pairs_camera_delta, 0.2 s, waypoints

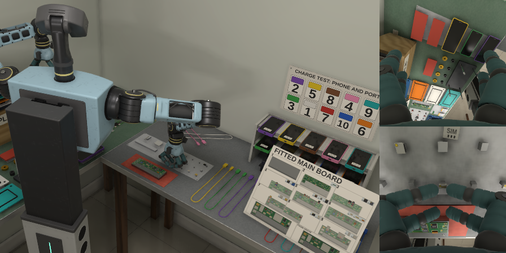R -81 186 1802, -13 87 47, 82 36 -45, 8, tips 18 -12 109, 19 12 109, -19 12 109, -19 -11 108. L -652 -237 1789, -7 84 53, 97 19 -18, 112, tips 19 66 131, 19 -66 131, -19 -66 131, -19 66 131. Base. Camera 1982, 7 -84 -53

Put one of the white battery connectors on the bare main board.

R: position x=+0 y=+0 z=+0 grip=-8 thumb thumb_x=+0 thumb_y=+4 thumb_z=+0 index index_x=+0 index_y=-5 index_z=+0 middle middle_x=+0 middle_y=-5 middle_z=+0 ring ring_x=+0 ring_y=+4 ring_z=+1 | L: position x=+0 y=+0 z=+0 | base forward=+0 left=+0 turn_left=+0.0
